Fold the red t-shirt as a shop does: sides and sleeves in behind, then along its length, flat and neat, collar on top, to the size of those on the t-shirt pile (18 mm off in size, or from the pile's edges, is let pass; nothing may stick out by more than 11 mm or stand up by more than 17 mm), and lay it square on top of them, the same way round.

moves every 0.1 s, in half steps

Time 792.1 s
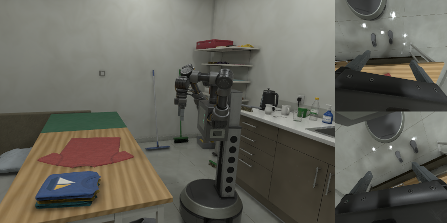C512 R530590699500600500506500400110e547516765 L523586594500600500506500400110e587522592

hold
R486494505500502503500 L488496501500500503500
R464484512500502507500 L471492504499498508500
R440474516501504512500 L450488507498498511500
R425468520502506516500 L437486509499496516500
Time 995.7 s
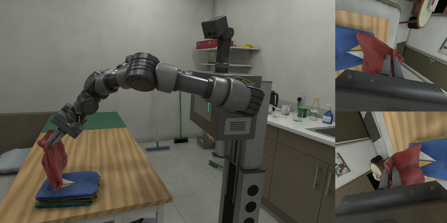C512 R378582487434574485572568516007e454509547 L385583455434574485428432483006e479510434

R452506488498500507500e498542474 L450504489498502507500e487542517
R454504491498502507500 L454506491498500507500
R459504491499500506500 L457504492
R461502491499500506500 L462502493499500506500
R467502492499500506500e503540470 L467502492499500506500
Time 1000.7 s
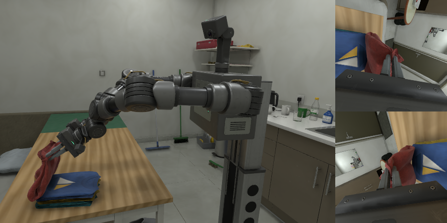C512 R380597488419556481555583512007e450526555 L385597455419556482446417487006e478527425

R538530507500500497500 L540532508
R535532507502500496500 L537532510500500497500
R532532506502500496500 L534532510500500497500
R529530506500500497500 L532532506502500496500
R528528507500500497500 L531532505502500496500
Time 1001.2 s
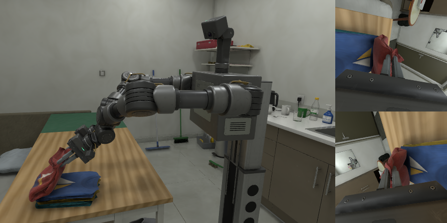C512 R389605490421559482557581513007e449530556 L395605457421558482443419487006e479531423

R528528507500500497500 L529530506499500496500
R525526507500500497500 L526528506
R522524506500500497500 L523526508500500497500
R518522504500502497500e499510496 L521522505
R517520503e501506492 L518520504500500497500
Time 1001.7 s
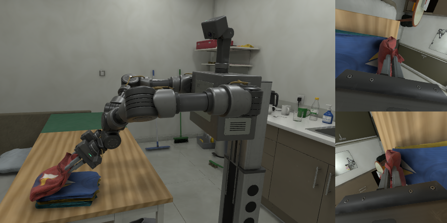C512 R395612491423561482559579514007e449533557 L401612459422560482441420487006e479534422

R514516502500500497500 L517518503500500497500
R510512503 L510512503
R504504502
hold
hold
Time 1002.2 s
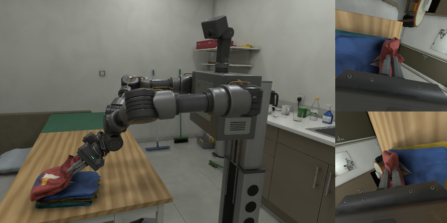C512 R397614492423562482560579514007e449534557 L403615459423561482440421486006e479536422

hold
hold
hold
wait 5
R506506501 L506506501
R511512502 L511512502
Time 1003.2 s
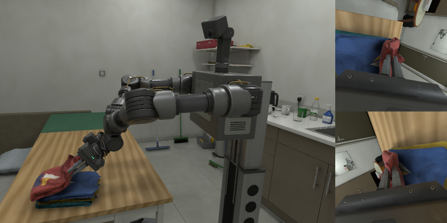C512 R397615491423562482560579514007e449534557 L403615459423561482440421486006e479536422

R516518501 L516518501
R517520503 L518518501
R520522503 L521522502500500497500
R521524502 L521524502
R522528504500500497500 L521526502e500510503
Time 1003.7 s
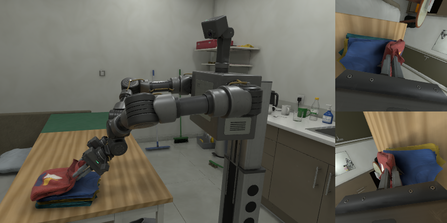C512 R402620492423562482560579514007e449538557 L408621459424562482439422486006e480539421

R522530504 L522528504
R520528503500500497500 L521528505500500497500
R520526503 L520528503
R520526503 L518526501500500497500
R517524503500500497500 L517522503
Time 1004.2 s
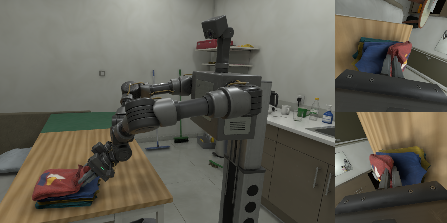C512 R407628493425563483562577514007e450543557 L413628460425563483438423486006e480543422

R514520502 L515520504
R511516502e502506493 L512516503500500497500
L507510502
R502502499
hold
hold
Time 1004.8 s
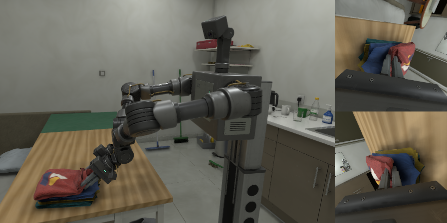C512 R408630493425564483563577514007e450545556 L415630461425564483437423486006e480546422

hold
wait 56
R498498501500500500510 L497496500500500500510
R497494500500500500519 L494492499500500500520
R494490499 L493488498
R497488500500500500523 L496488498500500500520
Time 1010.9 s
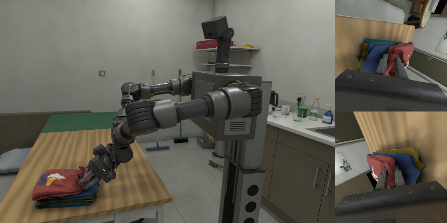C512 R408629493425564483563577514025e450544556 L414629460425564483437423486026e480545422

R501486502 L503488500
R508486501500500500504 L508488501500500500504
R515486504 L515488504
R521486505 L522486504e499492496
R528482507500500497500 L530482508500500497500e498488497
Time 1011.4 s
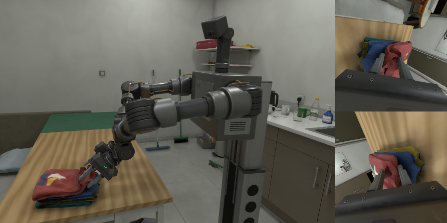C512 R410626494425564483563577514038e450543557 L417626461425564483437423486038e480543421

R530478508502500493500 L530478508502500493500
R528476507503500488500 L528476507503500488500
R521474505504500485497 L521474502504498485497
R512474503505500479497 L513474501503498480500
R504476502505500476500 L506476498505500476497
